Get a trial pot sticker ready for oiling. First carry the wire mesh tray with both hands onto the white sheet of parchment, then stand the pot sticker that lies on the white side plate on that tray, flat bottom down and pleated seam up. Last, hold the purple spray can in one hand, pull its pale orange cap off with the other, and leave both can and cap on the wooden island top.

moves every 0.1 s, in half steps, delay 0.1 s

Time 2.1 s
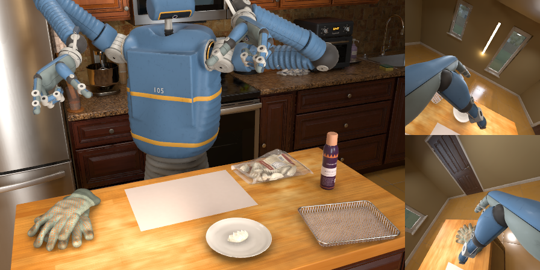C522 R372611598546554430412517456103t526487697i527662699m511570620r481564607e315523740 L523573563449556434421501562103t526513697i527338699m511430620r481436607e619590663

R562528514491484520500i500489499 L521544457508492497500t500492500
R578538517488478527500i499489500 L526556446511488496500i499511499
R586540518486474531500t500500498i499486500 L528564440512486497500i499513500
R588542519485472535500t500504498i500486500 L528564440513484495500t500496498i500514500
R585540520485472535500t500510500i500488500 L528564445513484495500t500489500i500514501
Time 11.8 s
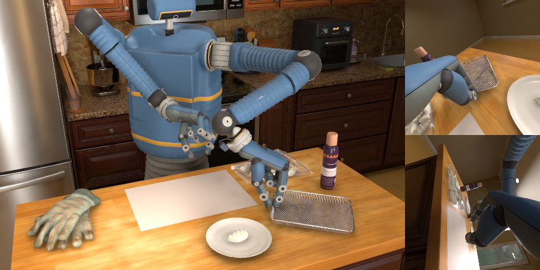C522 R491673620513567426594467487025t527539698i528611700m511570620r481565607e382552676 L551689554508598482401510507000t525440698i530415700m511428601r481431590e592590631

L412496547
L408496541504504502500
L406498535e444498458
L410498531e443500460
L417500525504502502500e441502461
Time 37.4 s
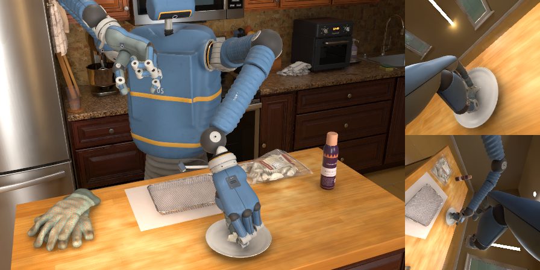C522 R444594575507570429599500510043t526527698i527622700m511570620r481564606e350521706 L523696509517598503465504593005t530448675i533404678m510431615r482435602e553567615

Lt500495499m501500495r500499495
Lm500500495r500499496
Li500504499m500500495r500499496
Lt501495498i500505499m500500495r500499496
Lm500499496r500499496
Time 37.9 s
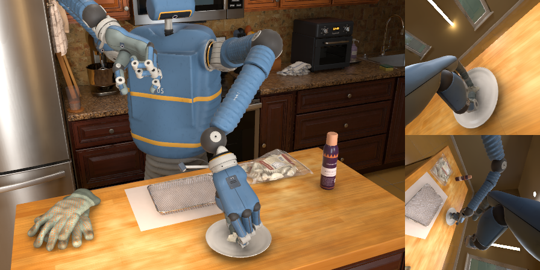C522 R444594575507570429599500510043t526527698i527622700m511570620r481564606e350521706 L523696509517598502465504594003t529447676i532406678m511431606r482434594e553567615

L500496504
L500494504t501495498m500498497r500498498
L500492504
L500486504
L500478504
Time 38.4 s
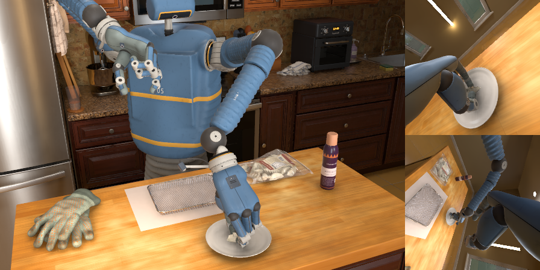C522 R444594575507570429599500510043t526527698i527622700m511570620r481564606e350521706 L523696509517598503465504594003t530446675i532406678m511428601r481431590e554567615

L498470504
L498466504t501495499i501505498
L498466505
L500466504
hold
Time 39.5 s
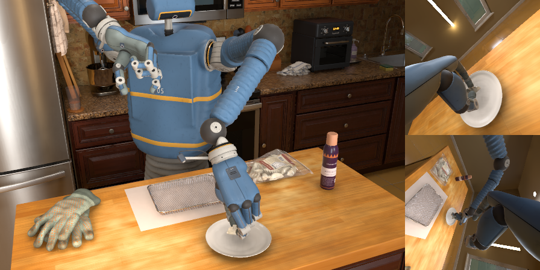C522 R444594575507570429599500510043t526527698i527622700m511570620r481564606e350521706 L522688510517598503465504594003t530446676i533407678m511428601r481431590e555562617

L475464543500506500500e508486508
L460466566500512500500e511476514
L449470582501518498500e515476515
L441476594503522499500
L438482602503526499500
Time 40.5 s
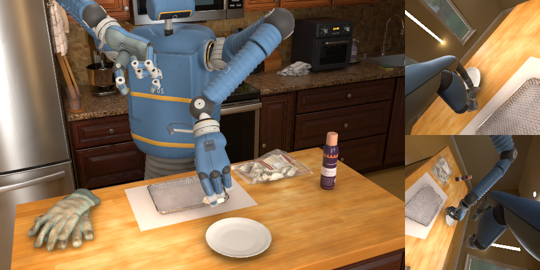C522 R444594575508570429599500510043t526527698i527622700m511570620r481564606e350521706 L503680540518598496492505600002t530446676i533407678m511428601r481431590e565551626

L437502605504532500500
L437506605504532500500
L437514605504532500500
L437524604504530500500e495512491
L439532600504528502500
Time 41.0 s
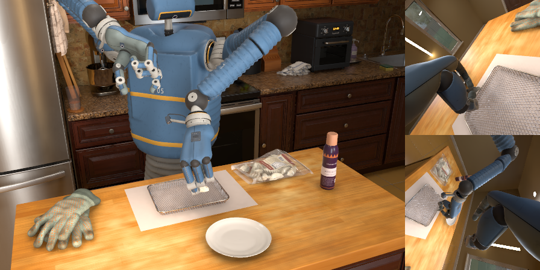C522 R444594575507570429599500510043t526527698i527622700m511570620r481564606e350521706 L490682562517598492517505598002t530446676i533407678m511428601r481431590e568549628

L446546588504526502500
L456556575504522502500
L469560552504518502500
L480556535504512502500
L490542518502508501500
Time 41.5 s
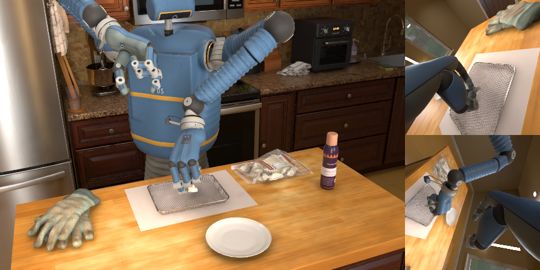C522 R444594575507570429600500510043t526527698i527622700m511570620r481564606e350521706 L481693576516598491531504595002t530446676i533407678m511428601r481431590e565555624

L495528511502506501500
L498514505
hold
hold
hold
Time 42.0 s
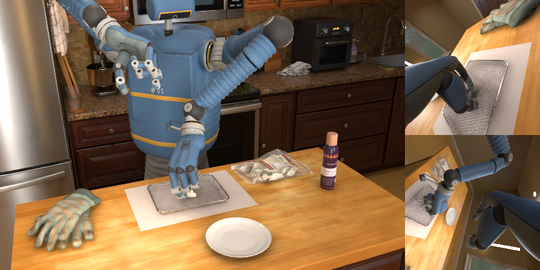C522 R444594576507569428599500510043t526527698i527622700m511570620r481564606e350521706 L481696577516598491533503594002t530446676i533407678m511428601r481431590e564557623

hold
Lt501497499i501504499
Lt500499500i500501500
Lt500501500i500499500
Lt500502500i500498500
Lt500504500i500497500
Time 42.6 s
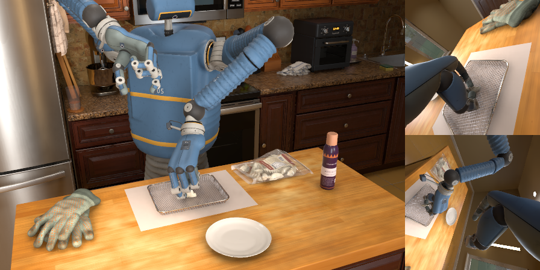C522 R444594575507570429599500510043t526527698i527622700m511570620r481564606e350521706 L481697577515598491533503594004t530446676i533405679m511428601r481431590e564557623

Lt500505500i499496500
Lt500513501i498486499m500501508r500502507
Lt500509501i498488499m500503511r500504510
Li499493500m500502512r500504511
Lm500500509r500501508
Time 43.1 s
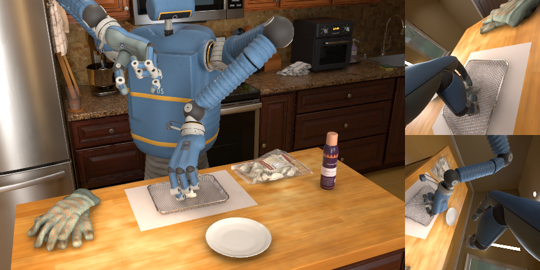C522 R444594575507570429599500510043t526527698i527622700m511570620r481564606e350521706 L481697577515598491533503594021t530458676i531392678m511431611r482435599e564558623

Lm500499506r500500505
Lm499499504r500500503
L501494503r500500502
L500484504
L500472504m500500501
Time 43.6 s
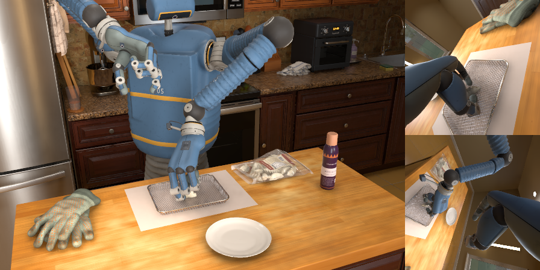C522 R444594575507570429599500510043t526527698i527622700m511570620r481564606e350521706 L481697577515598491533503594022t530459677i531392678m510430619r482436606e564558623

L499454506
L500438509
L501422518
L502412525
L503414532
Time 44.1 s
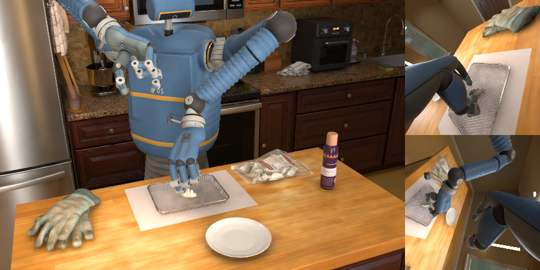C522 R444594575508570429599500510043t526527698i527622700m511570620r481564606e350521706 L481688578515598491533504594022t530459677i531391678m510430620r482435606e568552627

L505424535
L504442530
L505460524
L502476516
hold
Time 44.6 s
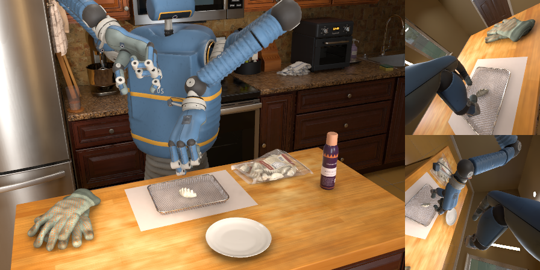C522 R444594576508570429599500510043t526527698i527622700m511570620r481564606e350522706 L482674583515598490533504594022t530459677i531391678m510430620r482435606e573544634

hold
hold
hold
Lt500504505i500497504m500499506r500500502
Lt499519517i497475519m499497530r500503520
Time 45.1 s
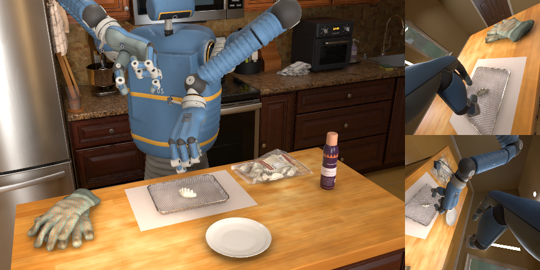C522 R444594575507570429599500510043t526527698i527622700m511570620r481564606e350522706 L482673584515598491533503594022t530459677i531391678m510430620r482435606e572543635

Lt499541521i500456521m497465564r498483561
Lt498548513i505453511m497415568r496437581
Lt498535502i506475501m498420542r497401559
Lt499516498i506488498m500450511r499418521
Lt499507498m500476500
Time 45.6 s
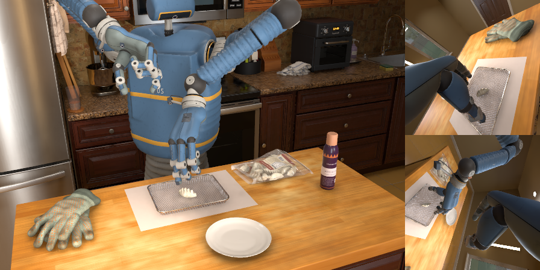C522 R444594575507570429599500510043t526527698i527622700m511570620r481564606e350521706 L482673584515598491533503594144t527513698i534337700m507349700r478356697e572543635

Lr500487497
hold
hold
R504498502 L503490514503504499500t500492502i500502501m500502500r500503500
R510498498 L509480526506508496500t500483502i500510502m500511500r500511500
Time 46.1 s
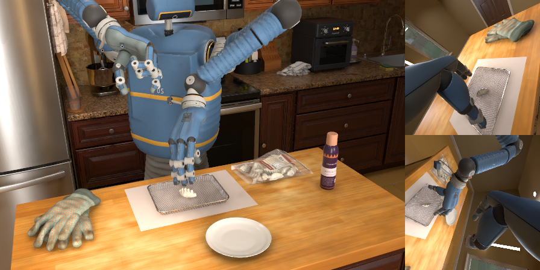C522 R444594575507570429599500510043t526527698i527622700m511570620r481564606e350521706 L482673584516598491534503594154t527515697i537334699m507333700r478333693e573543635

R518502493 L517468547513516490500t500484501i500511501m500512500r500513500
R526502491 L526458561517522486500t500490500i500512500m500512500r500512500
R529504489 L529450574522528484500t500491499i500510499m500512500r500513500
R532504488 L532446577526532481500t500489500i501511500m500512500r500513500e521450557
R532504488 L533448575528534480500t500495500i501512500m500512500r500511500
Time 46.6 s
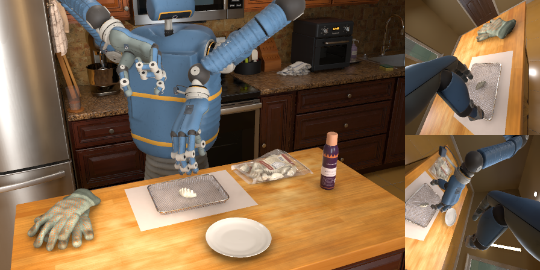C522 R449595573507570429599500510043t526527698i527622700m511570620r481564606e354522704 L487667594522598498546491589117t527495698i536352700m507351700r478353693e577537643

R530504487 L533452573529536478500t500496500i500505500m500505500
R529504489 L533454569529536478500i500504500m500505500
R528504490 L534456567529534478500t500492500i500503500m500502500e510484526
R528502490 L536458564529534478500t499499500i500502500m500502500e511496514
R527504492 L535460561531534479500e512506503
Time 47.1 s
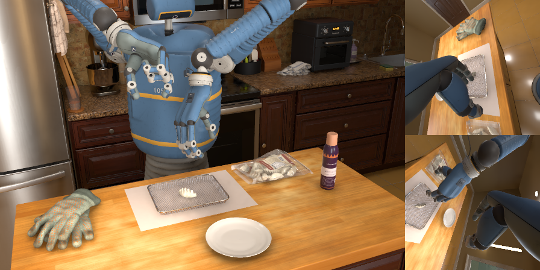C522 R456597570507570429599500510043t526527698i527622700m511570620r481564606e360524699 L496657610538592510564466568098t527486698i537362700m507361700r478361693e583529655

R527502492 L537464560531534479500t500503500
R525502493 L538466558531534479500
R525504493 L539468556529534478500
R525502493 L540470554529534478500
R525502493 L541470551529534478500e487508479
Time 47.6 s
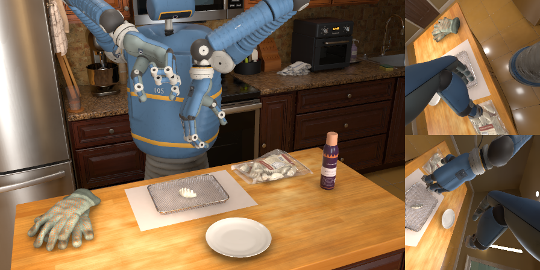C522 R461598567507570429600500510043t526527698i527622700m511570620r481564606e364525697 L504650620553584515572447545101t526488698i537362700m507361700r478361693e584530656

R524502495498498499500 L544472550529534478500
R524502495498496499500 L547476547529534478500
R522502494 L550478546530536476500
R523502497500496500500 L550478541530536476500
R523502497500496500500 L552480540530534476500
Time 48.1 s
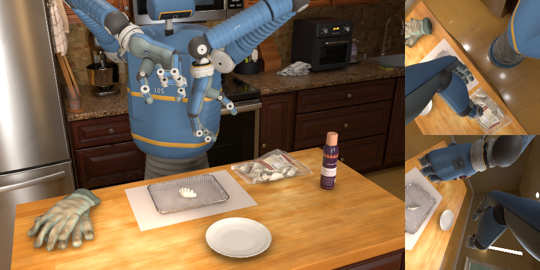C522 R466599565508570429599500512043t526527698i527622700m511570620r481564606e368527694 L514645629568572515570430515101t527488698i537362700m507361700r478361693e584530654

R525502498500496500500 L554484537529534478500e480510472
R523500497498496499500 L557486534529534478500
R525502498498496499500 L560488528529534478500
R522502499498496499500 L562490527530534476500
R520502498498496499500 L562492523530534476500
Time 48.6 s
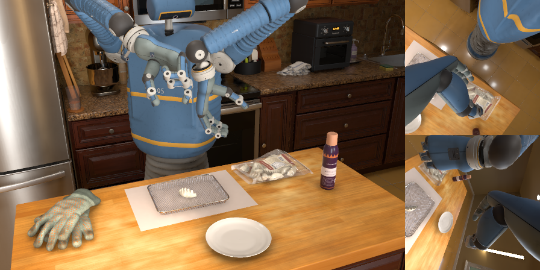C522 R472600564510570429599500514043t526527698i527622700m511570620r481564606e371530691 L527642635580559509559421484101t527488698i537362700m507361700r478361693e581531651

R520502498500494500500 L563494521529536478500
R522502499 L564496517527536477500e479514469
R524502500500494500500 L565498515527536477500e483518469
R525502502 L566500514527534477500
R525502502498496499500 L567502512529534478500
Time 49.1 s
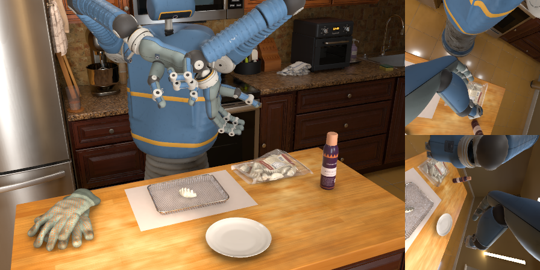C522 R476602563513570430598500518043t526527698i527622700m511570620r481564606e375533688 L540641638589545498539420455101t527488698i537362700m507361700r478361693e578532647

R523500501498496499500 L567504507529534478500
R523502503498494499500 L568506504529536478500
R523502503498494499500 L568508499527536479500
R523504503500494500500 L567510496527536479500
R524502504500494500500 L565512491527536479500e464504471
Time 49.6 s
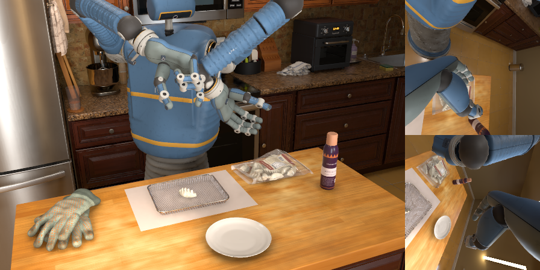C522 R482603562515569430598500521043t526527698i527622700m511570620r481564606e377535686 L555642637593533483514427433101t527488698i537362700m507361700r478361693e575535642

R525502507500494500500 L565516487528536480500e454498471
R525502507 L564518482528536480500e446494470
R525502509498496499500 L563520480528536480500e437490470
R526502509498494499500 L563522475528536480500e440500467
R526504509 L561524470528536482500e452514464
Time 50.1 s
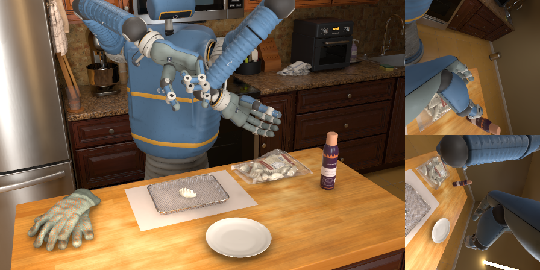C522 R488604563518569430597500525043t526527698i527622700m511570620r481564606e381538683 L569646632590524463482444419101t527488698i537362700m507361700r478361693e563534636

R525504509500494500500 L560526467528536482500e468530462
R527506508500494500500 L560528463528534482500e477538462
R529506508500494500500 L561530461528534482500e479542463
R528510510500494500500 L560532458528534482500e479546463
R526510509499494497500 L560534457528536482500e481546463
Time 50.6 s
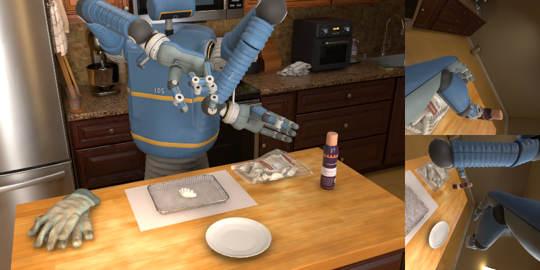C522 R494606564521570431596501529043t526527698i527622700m511570620r481564606e384541681 L582652622582520447455465418101t527488698i537362700m507361700r478361693e557540629

R526512509499494497500 L561536455528536482500e483550464
R526516509501494498500 L564540454528536482500e483552464
R526520509500494500500 L565544450530536482500e482554466
R523524508 L565548450528534482500e485554465
R516528507498496499500 L561548450527530483500e486554468
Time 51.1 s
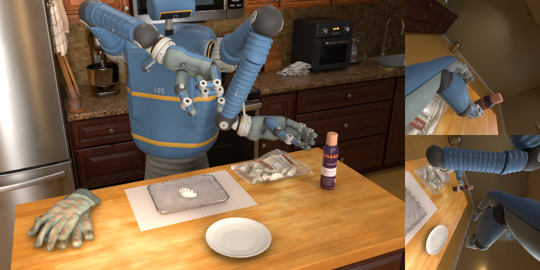C522 R499609565524570432594500533043t526527698i527622700m511570620r481564606e386544680 L593660612571521432434486426101t527488698i537362700m507361700r478361693e553548623

R508524506498496499500 L548540460521524487500e487548475
R504518506 L533530469515516491500e493536482
R500510504500498500500 L516518483509510495500
hold
hold
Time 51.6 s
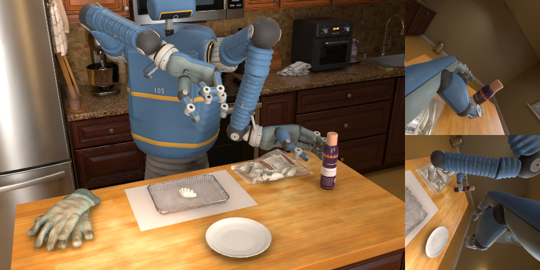C522 R501614565525569432594500535043t526527698i527622700m511570620r481564606e387547678 L601668604562523425423500436101t527488698i537362700m507361700r478361693e550557618

L501498503
hold
hold
L504500495t500492500i500508500m500508500r500509500
L512502488t500489500i500512500m500512500r500512500
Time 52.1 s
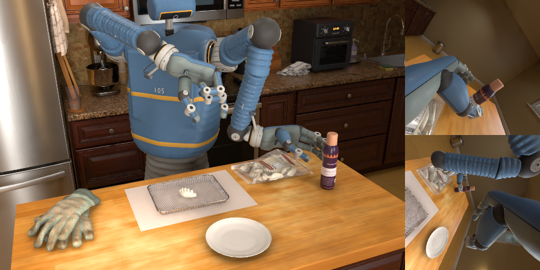C522 R502614565525569433594500535043t526527698i527622700m511570620r481564606e387547678 L601668604562524425423500436101t527488698i537362700m507362700r478361693e550557618

L525506474t500489500i500511500m500511500r500511500e513504501
L534506462t500492500i500504500m500502500r500505500e520502504
L542506455t499500500i500502500m500502500
R498496505 L542504453t500496500i500504500m500503500
L535498459t501483498i500512499m500508499
